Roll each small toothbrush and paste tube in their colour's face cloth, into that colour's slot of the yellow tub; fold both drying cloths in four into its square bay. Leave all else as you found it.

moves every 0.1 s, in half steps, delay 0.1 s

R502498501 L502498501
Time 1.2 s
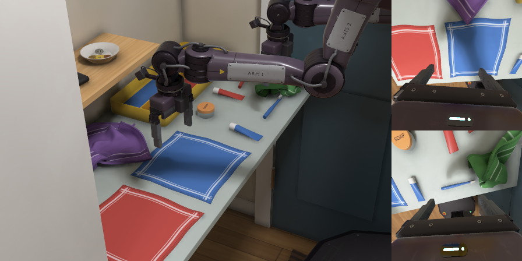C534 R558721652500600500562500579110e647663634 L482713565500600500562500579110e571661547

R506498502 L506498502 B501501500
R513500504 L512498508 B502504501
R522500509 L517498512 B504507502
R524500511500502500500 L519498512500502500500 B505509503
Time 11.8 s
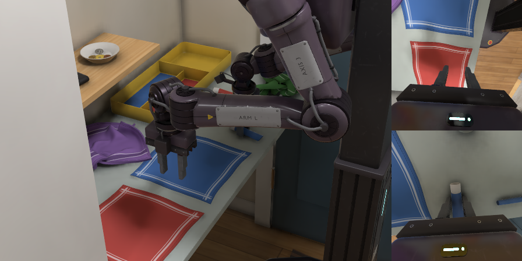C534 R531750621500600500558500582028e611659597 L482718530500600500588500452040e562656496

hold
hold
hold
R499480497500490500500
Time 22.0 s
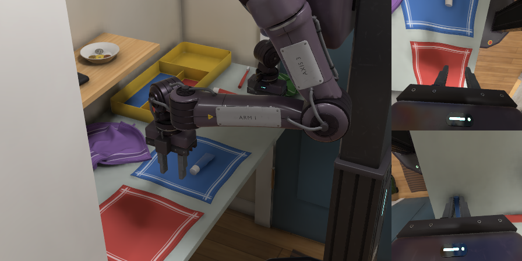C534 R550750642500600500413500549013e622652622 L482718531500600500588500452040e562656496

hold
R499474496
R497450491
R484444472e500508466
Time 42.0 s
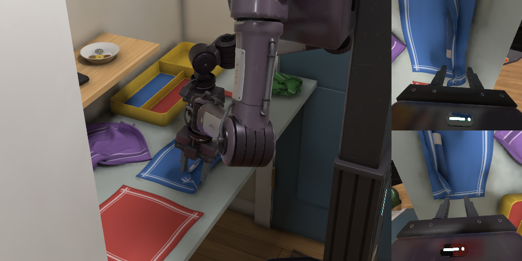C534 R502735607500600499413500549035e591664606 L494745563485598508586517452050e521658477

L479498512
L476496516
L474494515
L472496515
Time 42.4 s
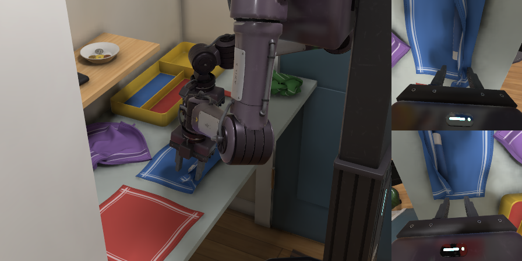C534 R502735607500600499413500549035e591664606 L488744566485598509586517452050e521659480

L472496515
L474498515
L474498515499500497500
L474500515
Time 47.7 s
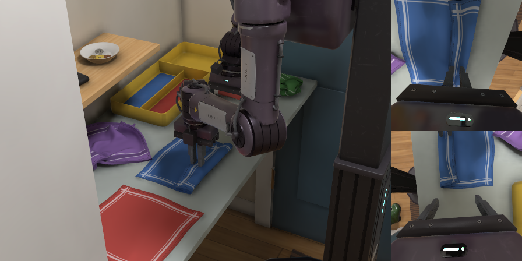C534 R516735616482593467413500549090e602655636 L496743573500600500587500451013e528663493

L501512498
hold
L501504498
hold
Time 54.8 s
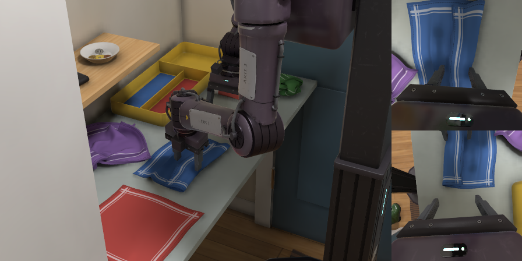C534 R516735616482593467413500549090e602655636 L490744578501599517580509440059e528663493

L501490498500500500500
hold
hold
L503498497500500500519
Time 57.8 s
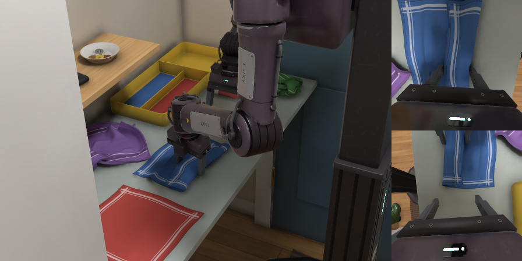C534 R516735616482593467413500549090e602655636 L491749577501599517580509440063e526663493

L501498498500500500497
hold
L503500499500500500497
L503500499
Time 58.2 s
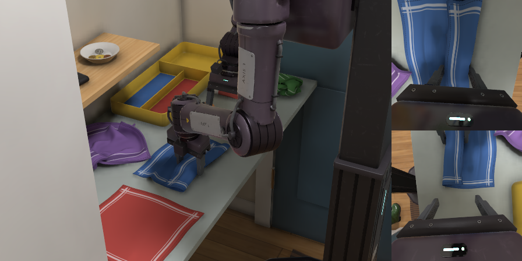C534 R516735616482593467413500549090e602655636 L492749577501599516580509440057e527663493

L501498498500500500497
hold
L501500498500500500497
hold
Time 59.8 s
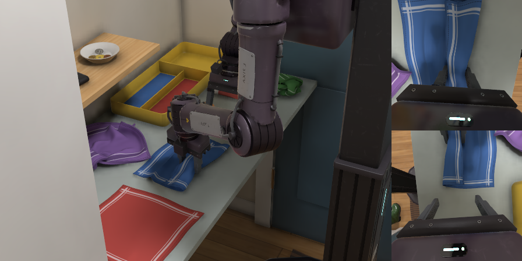C534 R516735616482593467413500549090e602655636 L491749577502599517580509440041e527663493

hold
hold
hold
hold
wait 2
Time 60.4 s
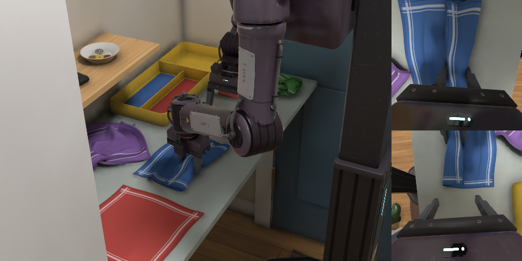C534 R516735616482593467413500549090e602655636 L491749577502599517580509440041e527663493

hold
hold
hold
hold
hold
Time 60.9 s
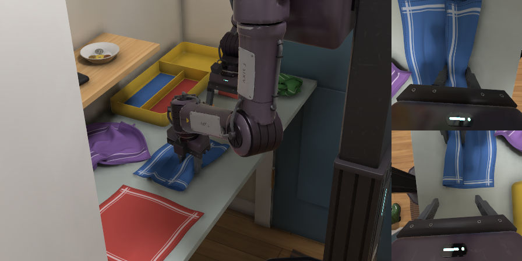C534 R516735616482593467413500549090e602655636 L491749577502599517580509440041e527663493

hold
hold
hold
hold
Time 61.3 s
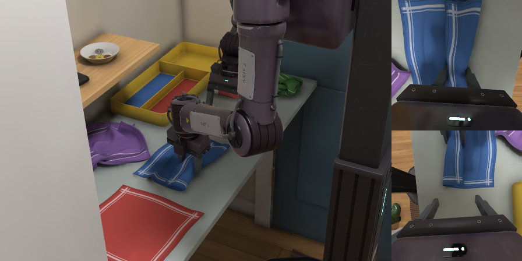C534 R516735616482593467413500549090e602655636 L491749577502599517580509440041e527663493

hold
hold
hold
hold
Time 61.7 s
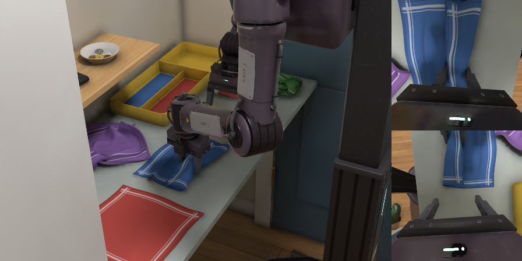C534 R516735616482593467413500549090e602655636 L491749577502599517580509440041e527663493

hold
hold
hold
hold
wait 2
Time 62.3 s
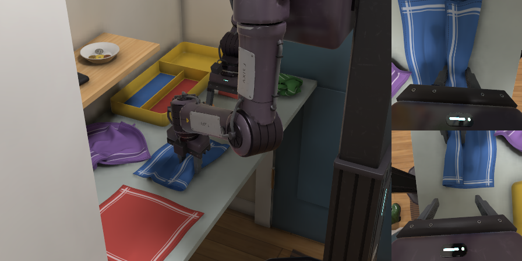C534 R516735616482593467413500549090e602655636 L491749577502599517580509440041e527663493

hold
hold
hold
hold
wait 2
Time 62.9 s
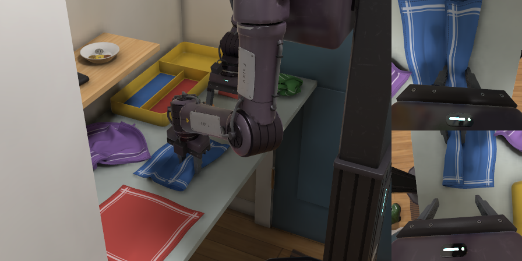C534 R516735616482593467413500549090e602655636 L491749577502599517580509440041e527663493

hold
hold
hold
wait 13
Le490498499
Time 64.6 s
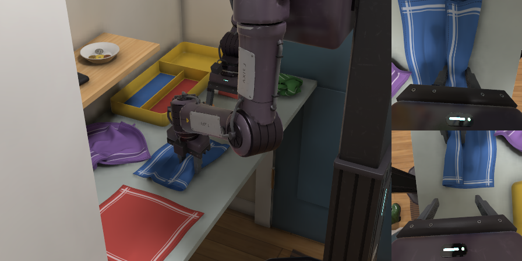C534 R516735616482593467413500549090e602655636 L491749577502599517580509440041e527663493

Le468496494
Le454494492
Le450492493
Le447490494
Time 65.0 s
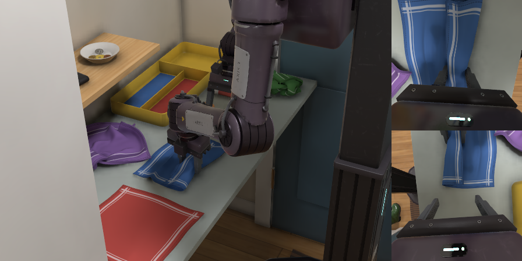C534 R516735616482593467413500549090e602655636 L492749577501599517580509440041e518662491

R501498496501500503495 L503500499499500497500e458492502
R505498491503500505500 L505500497495500494500
R510496486503500509500 L508498494493498489500
R514496481505500512500 L511496493490498484500
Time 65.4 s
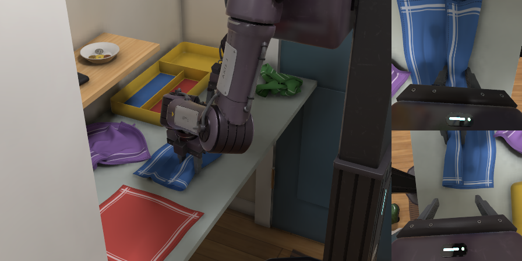C534 R516735615480593468413497549087e606654635 L492749577504599514580505440041e514661493

R512494481506500514495 L510496495489498482500
R513494479508500515500 L509496497489496482500
R513494479508500515495 L510494495487496481500
R511494478505500516500 L511494493487498481500
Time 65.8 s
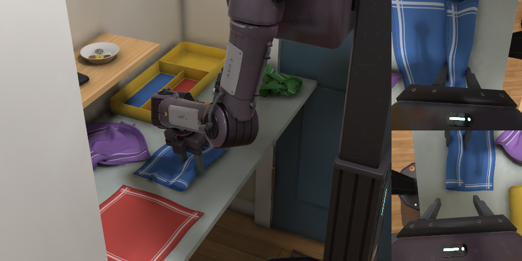C534 R519734611470591473413486548075e615651633 L494748576517598506581489443041e516663503

R511494478505500516495 L509494492489498482500
R511496478508500515500 L508494494489496482500
R510496476508500515495 L510494495489496482500
R508496475506500514500 L510494495487498481500
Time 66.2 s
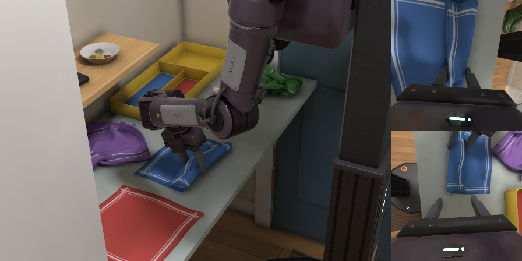C534 R521733607459588477416474547065e623647632 L496747575531595498580473446041e516662513

R506496475506500514495 L511494493487498481500
R504498474508500515500 L511494493489496482500
R504498474508498515495 L509494492489496482500
R503498471506498514500 L509492492489498482500e476482543
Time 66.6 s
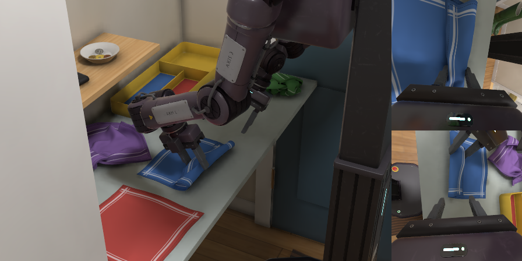C534 R522732601450585481419462545055e628645629 L498746573544589491576457452041e511660523

R502500473508500515500 L508492494489498482500e481484540
R500500473508502515500 L510492495487496481500e481484536
R499500470508500515500 L510492495486496483500e479484529
R497500470508500515500 L510492495488498484500e476482522
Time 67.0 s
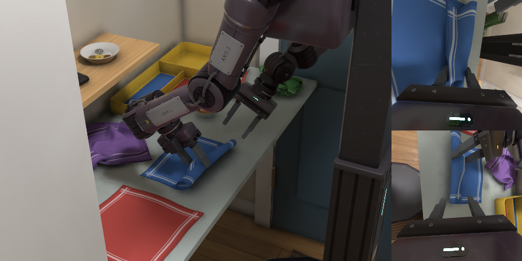C534 R522732596441579485424451542055e631645625 L500745572557580484570442458041e507656531

R499502470506500514500 L508492494489498482500e469480518
R498502472507500513500 L506492494490498484500e468480515
R497500476505500510500 L506494494491498487500
R499500483504500508500 L506494495495498490500
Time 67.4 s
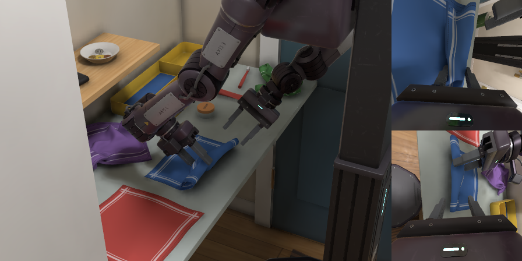C534 R521733590433574489429442539055e631646620 L502743571567571478562430464040e500652534

R499500489503500505500 L505496497495498494500
hold
L501498498500500500500
hold
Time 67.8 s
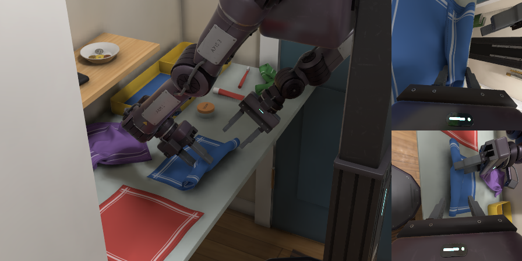C534 R521733588431572490431439539055e631646619 L502743571570568477560427467040e499651535

hold
hold
hold
hold
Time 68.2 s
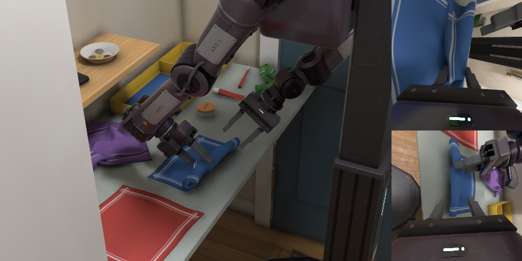C534 R521733588431572490431439539055e631646619 L502743571570568477560427467040e499651535

hold
hold
hold
hold
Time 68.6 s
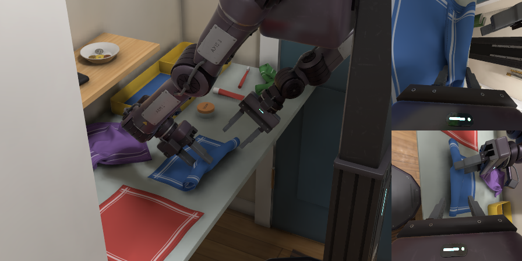C534 R521733588431572490431439539055e631646619 L502743571570568477560427467040e499651535

hold
hold
hold
hold
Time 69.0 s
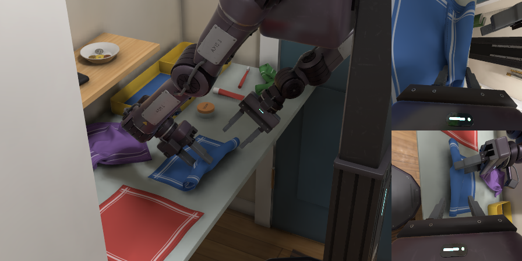C534 R521733588431572490431439539055e631646619 L502743571570568477560427467040e499651535

hold
hold
hold
hold
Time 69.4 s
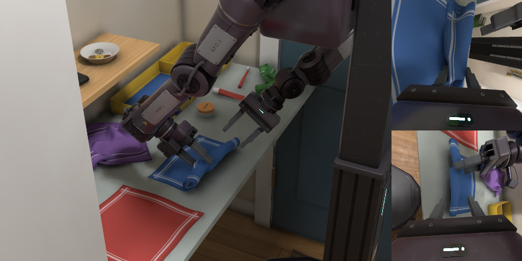C534 R521733588431572490431439539055e631646619 L502743571570568477560427467040e499651535

hold
hold
hold
hold
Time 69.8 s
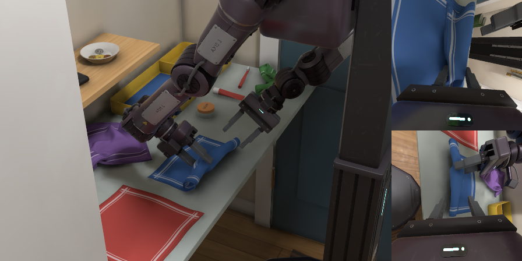C534 R521733588431572490431439539055e631646619 L502743571570568477560427467040e499651535

hold
hold
hold
hold
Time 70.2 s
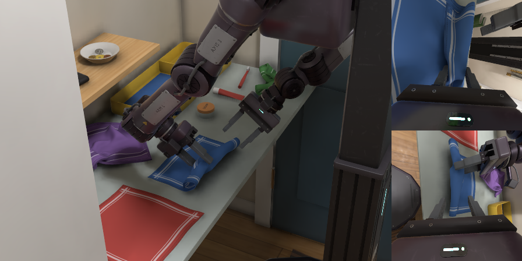C534 R521733588431572490431439539055e631646619 L502743571570568477560427467040e499651535

hold
hold
hold
hold
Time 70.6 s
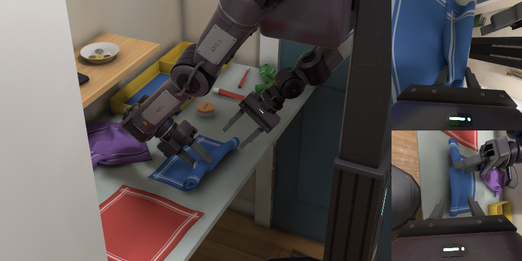C534 R521733588431572490431439539055e631646619 L502743571570568477560427467040e499651535

hold
hold
hold
hold
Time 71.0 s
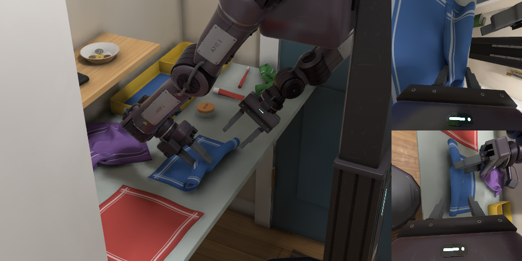C534 R521733588431572490431439539055e631646619 L502743571570568477560427467040e499651535

hold
hold
hold
hold
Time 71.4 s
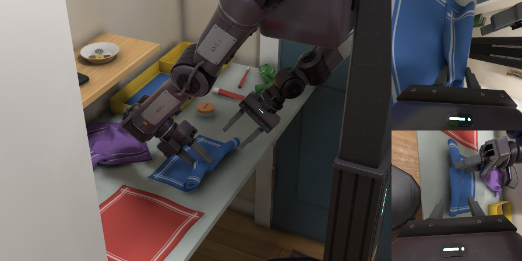C534 R521733588431572490431439539055e631646619 L502743571570568477560427467040e499651535

hold
hold
hold
hold
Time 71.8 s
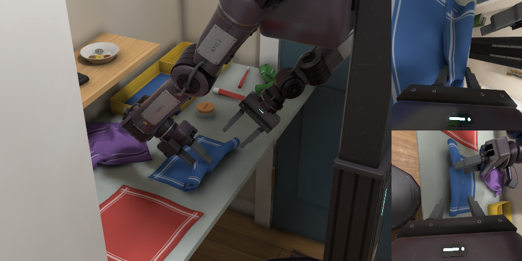C534 R521733588431572490431439539055e631646619 L502743571570568477560427467040e499651535

hold
hold
hold
hold
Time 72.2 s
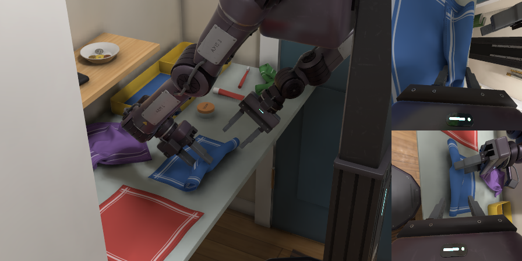C534 R521733588431572490431439539055e631646619 L502743571570568477560427467040e499651535

hold
hold
hold
hold
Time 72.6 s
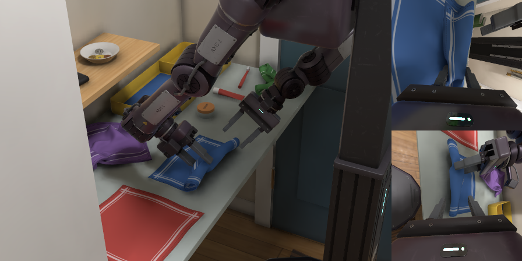C534 R521733588431572490431439539055e631646619 L502743571570568477560427467040e499651535

hold
hold
hold
hold
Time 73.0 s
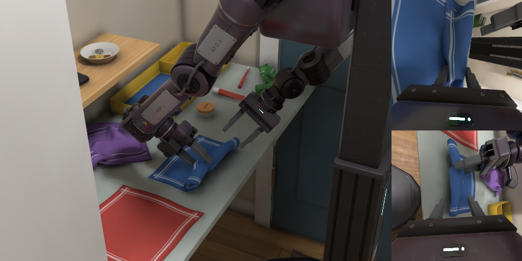C534 R521733588431572490431439539055e631646619 L502743571570568477560427467040e499651535

hold
hold
hold
hold
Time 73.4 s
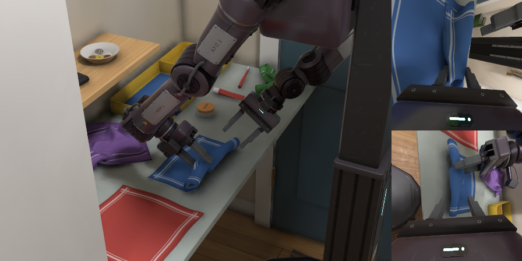C534 R521733588431572490431439539055e631646619 L502743571570568477560427467040e499651535

hold
hold
hold
hold
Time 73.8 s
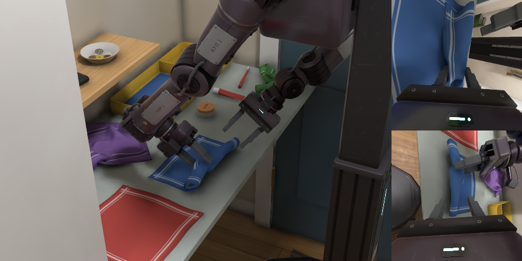C534 R521733588431572490431439539055e631646619 L502743571570568477560427467040e499651535

hold
hold
hold
hold
R494506494503500503488
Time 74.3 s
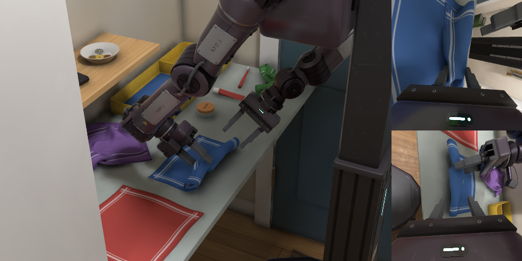C534 R521733588431572490431439539055e631646619 L502743571570568477560427467040e499651535

R484512491505500506500
R476518489502500507500
R472524489503500505500
R469526491
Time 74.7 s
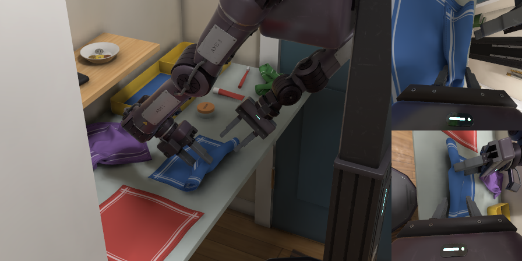C534 R516737586428569492433435537043e627650615 L502743571570568477560427467040e499651535

R470526495501500503500
R474524496
R476520495
R481514494
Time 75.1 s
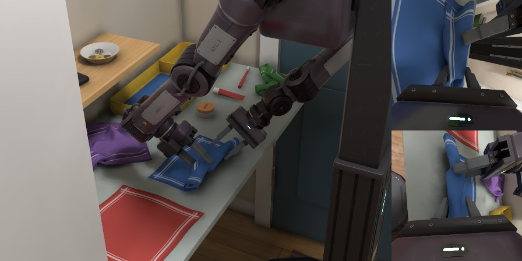C534 R510743585427568492434434537043e620654612 L502743571570568477560427467040e499651535

R489510496
R494506498
hold
hold
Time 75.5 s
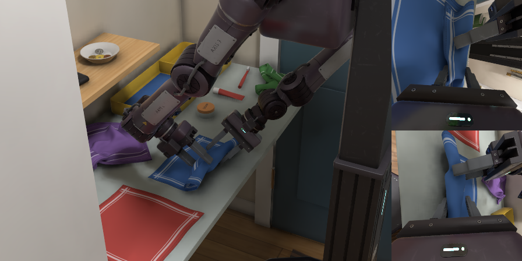C534 R508744585427568492434434537043e618656612 L502743571570568477560427467040e499651535

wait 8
R501498498500500500497
hold
hold
hold
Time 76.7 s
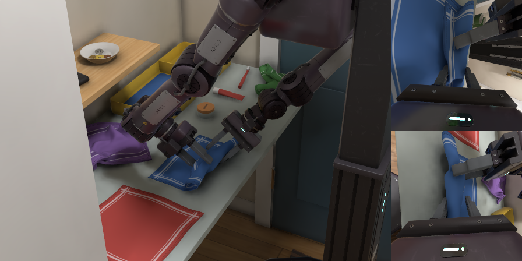C534 R508744585427568492434434537043e618655612 L502743571570568477560427467040e499651535

hold
hold
R503500499500500500497
hold
